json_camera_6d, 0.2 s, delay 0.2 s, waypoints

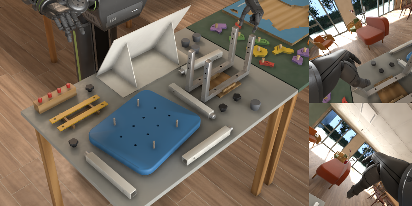R -232 -199 1299, 43 89 16, 53 -11 -84, 61, tips 13 -11 103, 13 89 104, 5 36 63, -8 34 56, -18 33 51. L 372 -305 1764, -28 86 42, -67 -49 55, 34, tips 12 -7 105, 12 -72 106, 5 -36 63, -9 -34 55, -18 -33 50. Base. Camera 1203, 1 -75 -66
{"right": {"position": [-0.232, -0.199, 1.299], "rotation": [0.731, -0.446, 0.517, 0.530, -0.108, -0.841], "gripper": 0.061, "thumb": [0.013, -0.011, 0.103], "index": [0.013, 0.089, 0.104], "middle": [0.005, 0.036, 0.063], "ring": [-0.008, 0.034, 0.056], "little": [-0.018, 0.033, 0.051]}, "left": {"position": [0.372, -0.305, 1.764], "rotation": [-0.683, 0.125, -0.719, -0.673, -0.490, 0.554], "gripper": 0.034, "thumb": [0.012, -0.007, 0.105], "index": [0.012, -0.072, 0.106], "middle": [0.005, -0.036, 0.063], "ring": [-0.009, -0.034, 0.055], "little": [-0.018, -0.033, 0.050]}, "base": [0.000, 0.000, 0.000]}

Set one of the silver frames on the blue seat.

{"right": {"position": [-0.232, -0.199, 1.299], "rotation": [0.730, -0.448, 0.517, 0.530, -0.107, -0.841], "gripper": 0.061, "thumb": [0.013, -0.010, 0.103], "index": [0.014, 0.089, 0.104], "middle": [0.006, 0.037, 0.062], "ring": [-0.008, 0.034, 0.056], "little": [-0.018, 0.033, 0.051]}, "left": {"position": [0.410, -0.301, 1.817], "rotation": [-0.669, 0.082, -0.739, -0.673, -0.488, 0.555], "gripper": 0.034, "thumb": [0.012, -0.008, 0.105], "index": [0.012, -0.071, 0.105], "middle": [0.005, -0.036, 0.063], "ring": [-0.009, -0.034, 0.055], "little": [-0.018, -0.033, 0.051]}, "base": [0.000, 0.000, 0.000]}
